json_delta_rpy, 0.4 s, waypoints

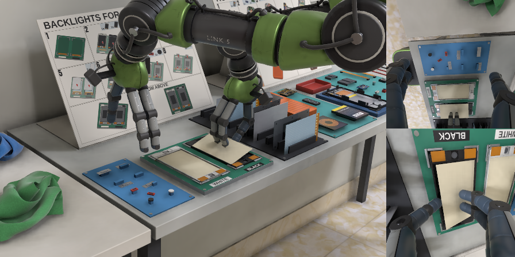R 430 49 838, 3 27 -96, -1 96 27, 28, tips 0 -23 145, 12 22 146, -12 22 146. L 431 319 933, -1 0 -100, 99 -15 -1, 126, tips 0 75 145, 12 -74 147, -12 -74 147. Base. Camera -379 924 1366, 67 -63 -39, -68 -73 3

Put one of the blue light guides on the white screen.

{"right": {"position": {"x": -0.4, "y": -7.9, "z": 22.9}, "rotation": {"roll": -1.0, "pitch": -1.1, "yaw": 6.1}, "grip": 0.18, "thumb": {"thumb_x": 0.0, "thumb_y": 4.0, "thumb_z": 0.0}, "index": {"index_x": 0.0, "index_y": -4.0, "index_z": 0.0}, "middle": {"middle_x": 0.0, "middle_y": -3.0, "middle_z": 0.0}}, "left": {"position": {"x": -0.1, "y": 0.0, "z": 0.0}}, "base": {"forward": 0.1, "left": 0.0, "turn_left": 0.0}}
